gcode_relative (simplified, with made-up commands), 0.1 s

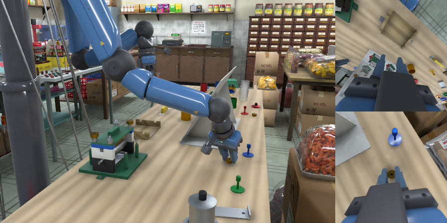R 573 -311 842, 39 31 -87, 63 -78 0, 23. L 369 43 1033, 10 -6 -99, 12 99 -5, 34. Base. Camera 139 -1156 1273, 23 93 -28, 97 -24 1

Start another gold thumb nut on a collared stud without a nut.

T1 G91 G1 X0.0 Y0.0 Z0.0 A0.0 B0.0 C0.0 S42.2
